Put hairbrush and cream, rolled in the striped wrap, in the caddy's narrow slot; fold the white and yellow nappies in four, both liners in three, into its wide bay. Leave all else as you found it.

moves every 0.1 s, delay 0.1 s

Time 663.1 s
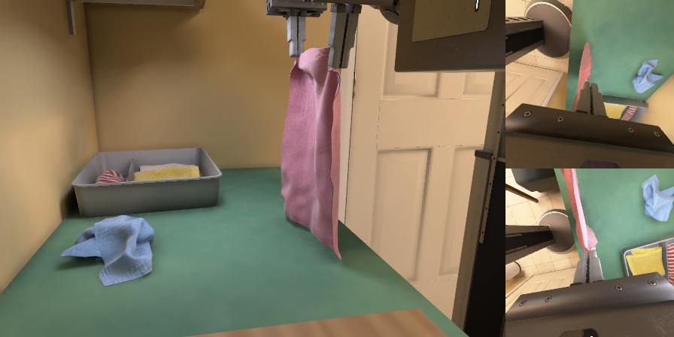C513 R517488439502598482402499482002e513397510 L527494389495598520402499482002e546418316

R491509498500500503500 L491510498499499503500
R488508498500501504500 L488509498499500504500
R484508498499501505500 L484508497499500505500e497504503
R482508497499500505500 L481507497499499505500e498503501
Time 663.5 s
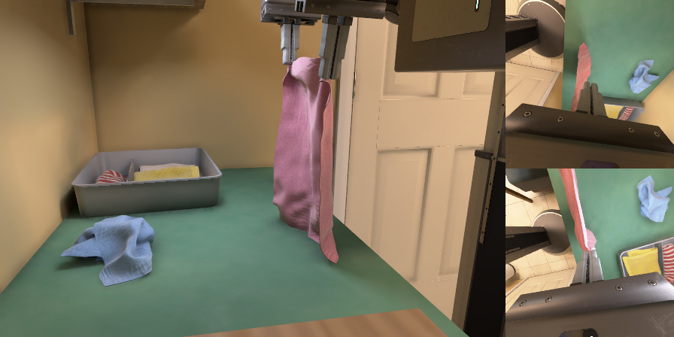C513 R514491438498598482402495482002e512400508 L523498388491598519402495481002e544421317

R481508496499500506500 L480507496499499506500e498504501
R480508496499501506500 L480508496499499506500e497506501
R480510496498501507500 L480510496499499507500
R480512497498501507500 L480512496499499507500
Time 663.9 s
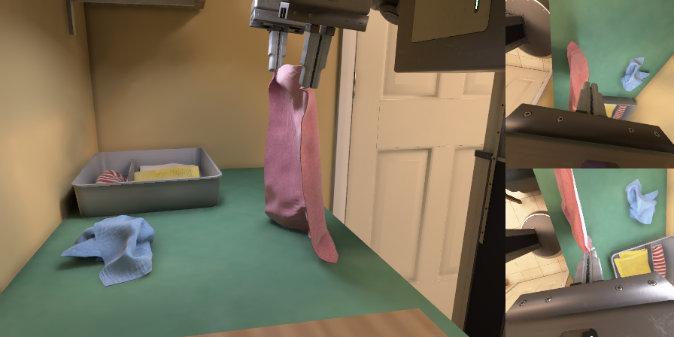C513 R505495436490598481402487483002e510403506 L515501386483597517403487480002e543423317

R480515497499500507500 L480515497499499507500
R480517497499500506500 L480517497499500507500
R481518496499501506500e494511493 L480518497499499507500
R481518496499501507500 L480518496499499507500
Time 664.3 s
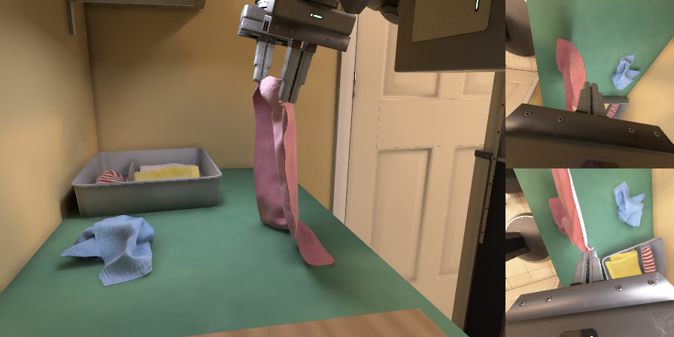C513 R498501435482596479404478484002e507408504 L507508385475595516405478480002e541429317

R481517496499501507500 L480518496499499507500
R480517497498501507500 L480517496499499507500
R480517497498501507500 L480516496499499507500
R480516497499500506500 L480515496498500506500
